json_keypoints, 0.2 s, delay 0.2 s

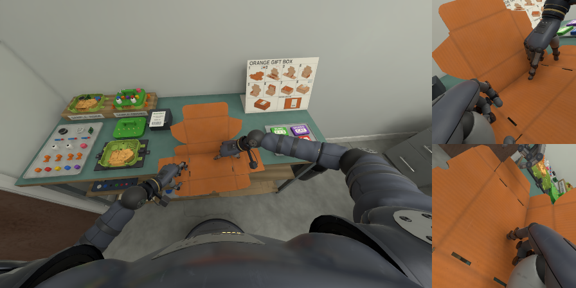R 472 -101 13, 21 -3 -98, 6 100 -1, 73, tips 17 -12 123, 18 109 123, 6 44 74, -10 40 66, -21 39 60. L 373 110 53, 13 -41 -90, -89 36 -29, 32, tips 16 -15 108, 15 -81 116, 6 -43 74, -10 -40 66, -22 -39 60. Base. Head -6 56. Camera 117 -7 669, 56 -6 -83, -10 -99 0
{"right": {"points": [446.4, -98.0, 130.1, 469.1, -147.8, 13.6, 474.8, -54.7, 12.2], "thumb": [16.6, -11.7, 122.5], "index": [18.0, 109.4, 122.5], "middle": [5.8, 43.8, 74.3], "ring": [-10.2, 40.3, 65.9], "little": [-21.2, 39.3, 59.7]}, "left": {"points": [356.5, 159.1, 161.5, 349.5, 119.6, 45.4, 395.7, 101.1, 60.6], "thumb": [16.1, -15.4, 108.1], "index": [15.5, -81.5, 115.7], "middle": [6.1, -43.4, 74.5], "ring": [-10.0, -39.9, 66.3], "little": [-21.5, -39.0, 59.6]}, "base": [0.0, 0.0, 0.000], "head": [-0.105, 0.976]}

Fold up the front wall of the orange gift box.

{"right": {"points": [450.5, -99.3, 118.1, 473.1, -143.7, 2.2, 477.9, -66.1, -0.4], "thumb": [12.8, -6.8, 123.5], "index": [16.3, 100.4, 125.7], "middle": [5.8, 43.7, 74.2], "ring": [-10.3, 40.4, 66.6], "little": [-20.8, 39.4, 59.4]}, "left": {"points": [299.9, 103.1, 147.6, 311.7, 64.0, 32.7, 343.8, 40.9, 52.3], "thumb": [16.6, -22.2, 105.8], "index": [16.5, -72.4, 110.0], "middle": [6.1, -43.4, 72.4], "ring": [-10.0, -40.8, 64.7], "little": [-21.0, -39.0, 58.6]}, "base": [0.1, 0.0, 0.000]}
